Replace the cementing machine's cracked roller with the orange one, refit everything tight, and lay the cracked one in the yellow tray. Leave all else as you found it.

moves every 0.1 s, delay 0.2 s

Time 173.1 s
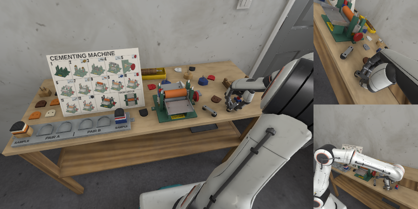C546 R604645383499600500435499576015t521547677i534583679m509583679r486557594l470556584e563544292 E490546

R499491499t502516495i499494498r500500496l501501496
R499477499i499493498m500491497r500500496l501501496
R499462500t501515496r500500496l501501497
R499452500r500501496l501501497
R495448500500499500500r500501496l500501497
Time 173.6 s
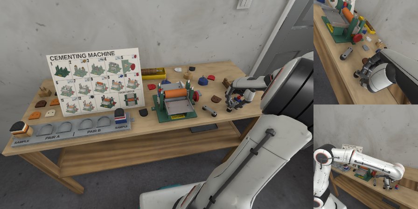C546 R604639383499600500435499576013t522549676i534584678m509583679r486557588l470557579e561543290 E490546

R487449500500496500500
R474456500500492500500t501515495r499501496l500501497
R462468500499488500500
R453479500499485501500r499501497l500501497
R449488501499484501500
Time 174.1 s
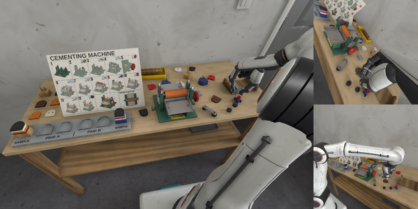C546 R599616384500600501431499572013t522549677i534584678m510583679r486558583l470558575e557541286 E490546

R446493501499484501500r500502498
R446495501500484501500
R446496500500483501500
R446495500499483501500
R447495500499483502500
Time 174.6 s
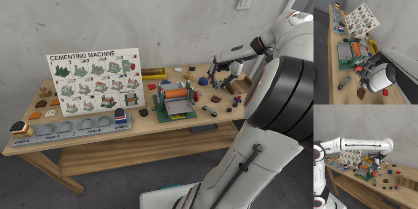C546 R573609384500600501413500550013t522549677i534584678m510583679r486560579l469559572e549539284 E490546

R447495500500483502500
R446495500500484502500
R446495501500484501500
R448495501500484501500
R447495500499483502500
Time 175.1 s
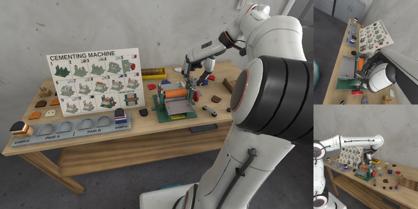C546 R544607384500600500402500521013t522549677i534584678m510583679r486560579l469559572e544538285 E490546

R448497500499484502500
R451501501500485501500
R459507500500487501500
R472514500500491502500
R486514499500495502500
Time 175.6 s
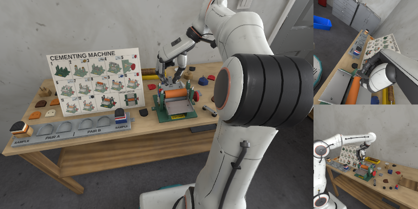C546 R516605385500600499400500491013t522549677i534584678m510583679r486560579l469559572e540540290 E490546

R495508499
hold
hold
hold
hold
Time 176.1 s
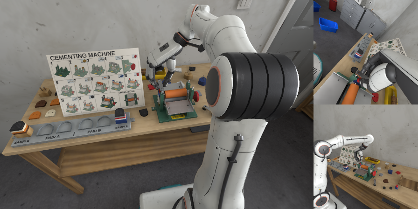C546 R508610385499600499402499481013t522549677i534584678m510583679r486560579l469559572e538541293 E490546

hold
R502499499
hold
hold
hold
R501501499501498504500
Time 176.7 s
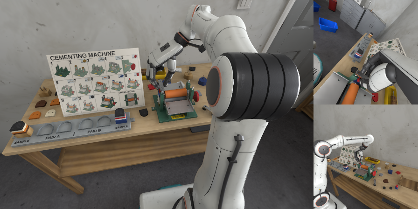C546 R508610385499600499402498481013t522549677i534584678m510583679r486560579l469559572e538541293 E490546

R501505499501496507500t500514496m499491496r499501500
R501508499500496505500
R500509499
R500510499
R500509499
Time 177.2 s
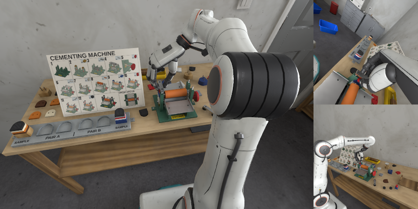C546 R508612385492600500403492477013t522549677i534584678m509583679r485561579l469559572e539541294 E490546

R500505499
hold
hold
R501500499t500511497i499495499m499493497
R501501499t500504499i500498500m500498499
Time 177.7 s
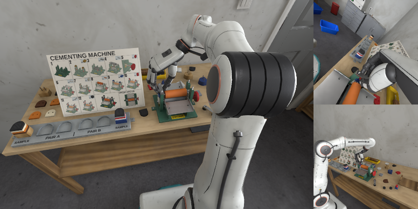C546 R508616385492600499403492477013t521549677i534583678m509582679r485561580l469559572e539541295 E490546

Rt500499500i500501500m500501500
Rt500499500m500501500
R500500499t500498500i500502500m500502500
R501496499t500498500i500502500m500502500
R504482499500501500500t500494500i500506500m500507500r500499502l500499502
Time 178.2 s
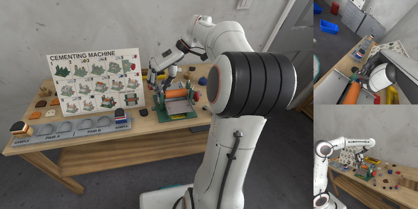C546 R508617385492600500403492477016t521547677i534585678m509584679r485561580l469559572e539541295 E490546

R509468498500504500500t500490500i500511500m500511499r501496505
R523466497500509500500i500509500r500497509l501497507
R539473496500513499500r500499506l501499504
R548487496500516499500t500499500r500500504l501498508
R551500495499517499500r500500503l501499506
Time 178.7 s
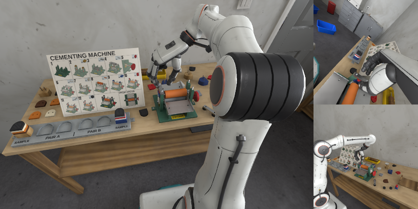C546 R513606384492600500402492483036t521538677i534596678m509595678r486557585l469557576e540540292 E490546

R552508495499518498500r500500503l501498504
R553508495500518498500r500500503l501500502
R553508495500518498500r500500503
R552508496499518498500
R552509496499518497500
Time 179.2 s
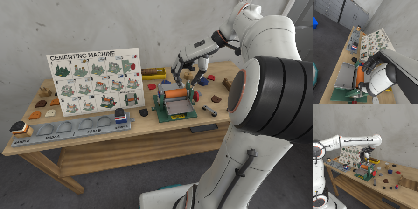C546 R540605383494600502401493516038t521537677i534597678m509596678r486557591l470555584e544538284 E490546

R552509496499518497500r500500501
R552509495499518497500
R553509496499518498500
R552510496500517498500
R551512496500517498500
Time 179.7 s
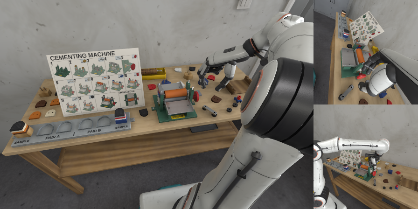C546 R569610381496600501412496548038t521537677i534597678m509596678r486557594l470555585e548538281 E490546

R546519496499516498500
R541529497499514497500
R529540498500510497500
R517545499500506498500
R507540499
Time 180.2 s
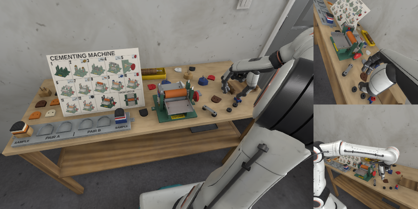C546 R595619379498600500431498572038t521537677i534597678m509596678r486557594l470555585e554539283 E490546

R502531499
R499517499501500499500
hold
hold
hold
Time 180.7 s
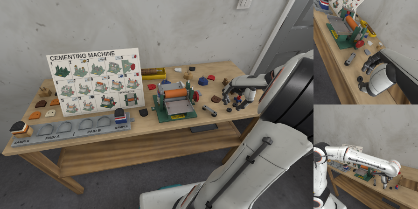C546 R599638378498600499435499576038t521537677i534597678m509596678r486557594l470555585e558541286 E490546

hold
hold
R499500500
hold
R499500500
R499499500
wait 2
R500509500
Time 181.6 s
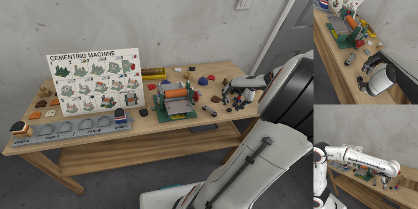C546 R599638379499600500435499576038t521537677i534597678m509596678r486557594l470555585e557541286 E490546

R500518501
R499522501
R499518500
R500510500
hold
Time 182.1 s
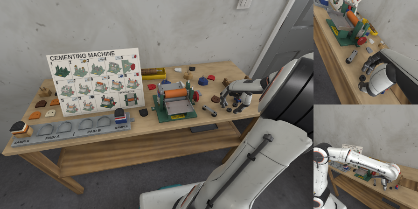C546 R599645379499600500435499576038t521537677i534597678m509596678r486557594l470555585e559542288 E490546

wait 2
Rt500506500i500494500m500495500
hold
Rt500505500i500494500m500495500
Rt500505500i500494500m500495500
Rt500504500i500494500m500495500
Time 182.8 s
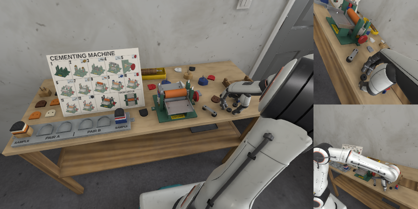C546 R599647379499600500435499576030t521541677i534592678m509592678r486557594l470555585e560542288 E490546

Rt500505500i499494500m500495500
Rt500505500i499494500m500495500
Rt500501500i500499500m500495500
Rt500506498i500496499m500497499
Rt501518494i498491496m499493496r500500497l500500497
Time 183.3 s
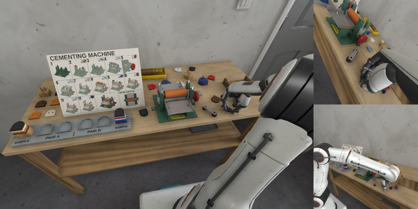C546 R599647379499600500435499576018t521546677i534585679m509586678r486557594l470555585e560542288 E490546

Rt502525492i498488496m499491495r500500496l501500496
Rt502523493r500500496
R499491499m500490496r500500496l501501496
R499476499r500500496
R499460499t502522492i497488496m500489495r500501496l501501497
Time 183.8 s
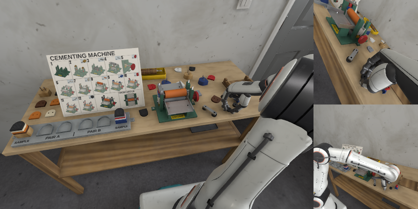C546 R599647379499600500435499576013t522549676i534582678m508585678r486557590l470556581e560542288 E490546

R499450500r500501496l500501497
R494447500500497500500t502525491i497486495m499487494r500501496l500501497
R484448500500493500500t503528490i497485495m499486494r499501496l500501497
R471456499499488500500t503529489i497484494m499485493r499501497l500501497
R459467499499482500500r499501497
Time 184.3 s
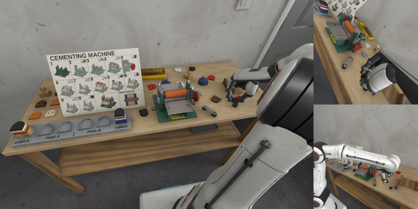C546 R598626379499600501434499575013t522549676i534583678m509584678r486558584l470557576e555540284 E490546

R451479500499478500500r500502498l500501498
R447487500499476501500
R444491499499475502500
R444492499499476501500r499502499
R443492500499475501500
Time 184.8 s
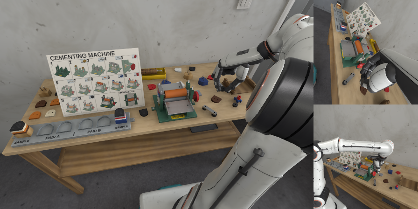C546 R577610379500600501413500549012t522549676i535582678m508584678r486560580l469559572e549538282 E490546

R445492500499476502500
R445492499499476502500
R445492499499476501500
R444492499499475501500
R444493499499475502500
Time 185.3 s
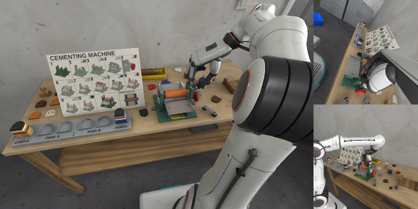C546 R547606379500600501400500506012t522549676i535582678m508584678r485561579l469559572e545538284 E490546

R445495499499475502500
R448498499499477501500
R456504500499481501500
R468513500500486502500
R483514499500492502500
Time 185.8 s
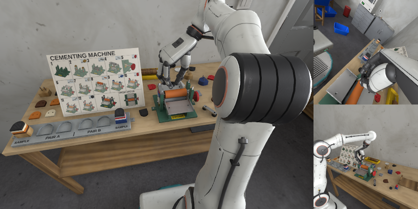C546 R519603378500600500408500462012t522549676i535582678m508584678r485561579l469559572e540540292 E490546

R493508499
hold
hold
hold
hold
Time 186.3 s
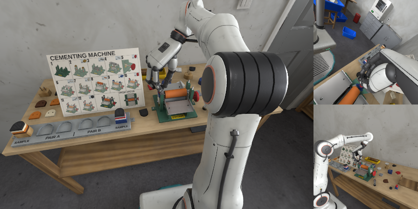C546 R509608378499600500414499449012t522549676i535582678m508584678r485561579l469559572e537542296 E490546

hold
R501499498i496484493
hold
hold
hold
R502502500
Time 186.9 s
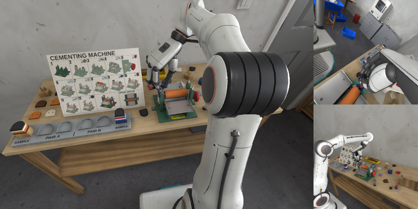C546 R509608378499600500414499450012t521549676i535582678m508584677r485561579l469559572e537541296 E490546

R502505500
R502507500
R501507499
R501504499
hold
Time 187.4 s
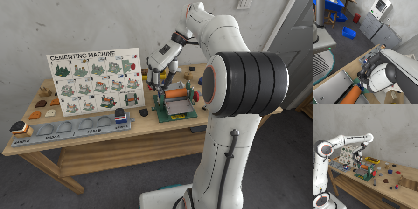C546 R510610378499600500414499450012t521549676i534582678m508584677r485561579l469559572e537542296 E490546

hold
R501500499500518499500
R500500498500536499500
R501500498501544500500
R501500498501545501500
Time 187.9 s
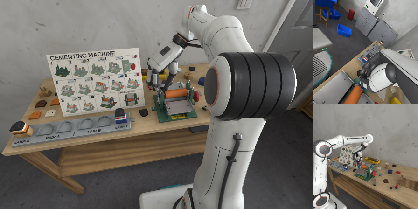C546 R510611378500600499406500466012t521549676i534582677m508584677r485561579l469559572e538541294 E490546

R501500498502544501500
R500500498502542500500
R500500498502540500500
R500500499502537500500
R501500499502533500500
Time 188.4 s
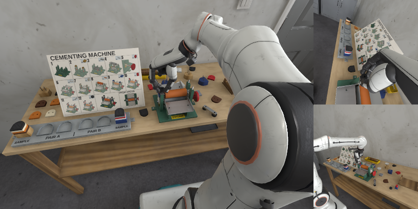C546 R510611378499600498410501544012t521549676i534582677m508584677r485561579l469559572e538536269 E490546

R501500499502530500500
R500500499502528500500
R500500499501526499500
R501500499501525499500
R501500499501525499500
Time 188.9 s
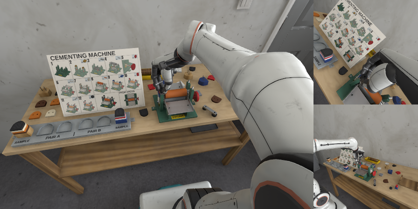C546 R510611378498600499449500586012t521549676i534582677m508584677r485561579l469559572e538537251 E490546

R500500499500525499500
R500500499500525500500
R501500499500525500500
R501500499500525499500
R500500500500527499500
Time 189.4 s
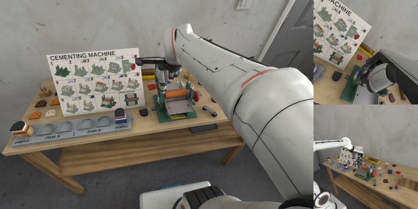C546 R510611378498600499494501600012t521549676i535582677m508584677r485561579l469559572e542538245 E490546

R500500500500530499500
R501500500499533499500
R501500500499538499500
R501500500499544499500
R501500501498547500500
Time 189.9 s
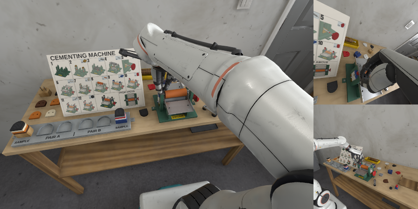C546 R510611378498600500556501583012t522549676i535582677m508583677r485561579l469559572e543536255 E490546

R501500501498549500500
R501500501498550500500
R501500501498550500500
R502500501497550500500
R502499500497548500500
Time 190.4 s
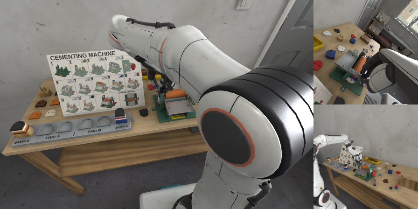C546 R509611378499600501599501514012t522549676i535582677m508583677r485561579l469559572e532536275 E490546

R502498500498535501500
R502495500499515501500
R502494499
hold
hold
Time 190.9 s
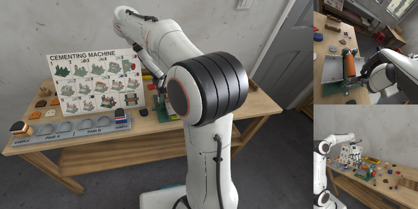C546 R510611378500600500590500456013t521549676i534582677m508583677r485561579l469559572e523542294 E490546

R501497499t501520493i497489496m500491496
R501499499t500505499i499497499m500498499
R501500499t500499500i500501500m500501500l500500501
Rt500499500i500501500m500501500l500500501
Rt500499500i500502500m500502500l501500500
R501499499t500498500i500502500m500502500l501500500
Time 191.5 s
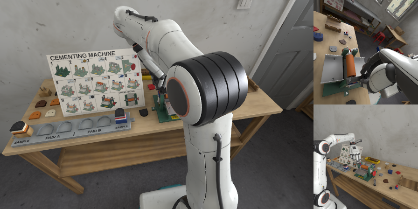C546 R510611378499600500590501457016t521546677i535583678m508585678r485561579l468559572e523542295 E490546

R501498499t500494500i500508500m500507500r500499502l501499502
R502495499500499500500t500490500i500512500m500512500r500500505l500500505
R505482500500497500500t500492500i499510500m501509500r500498506l501498505
R511470500500493500500t500496500i499505500m501504500r500497509l501497508
R525472501500481500500r500497507l501498506
R539483502500471500500r500499506l500500504
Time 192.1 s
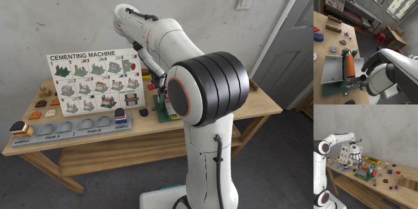C546 R510608378500600500591500459037t521537677i534596678m508596678r485560584l469558577e523542294 E490546

R544496503500467500500l501500502
R542507503501468500500r500500502l501500502
R541514503501469499500
R542516502502468499500r500499501l501499501
R543516502502467500500
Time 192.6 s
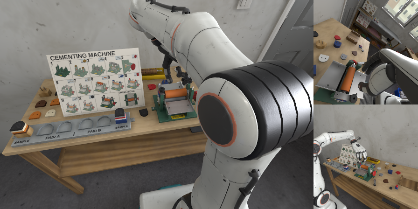C546 R528602380498600498600502507039t521536677i534597678m509597678r485558593l469556584e533537277 E490546

R545516502502466500500
R545516503503466499500
R540515502503469499500
R536513502503473499500
R533512502503476500500
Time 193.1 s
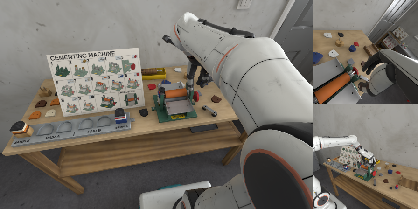C546 R551611382498600497577503564039t521536677i534597678m509597678r486557594l470555585e538536256 E490546

R531511502502478500500
R527509502502481499500
R526509501502482499500
R525509501502482500500
R526509502502482500500
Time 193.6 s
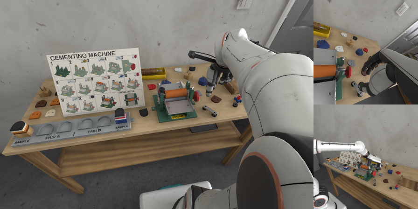C546 R568618384499600498541503591039t521536677i534597678m509597678r486557594l470555585e534536254 E490546

R525509502501482500500
R525510502501482500500
R525510502501482500500
R527510502501481500500
R529510503500479500500
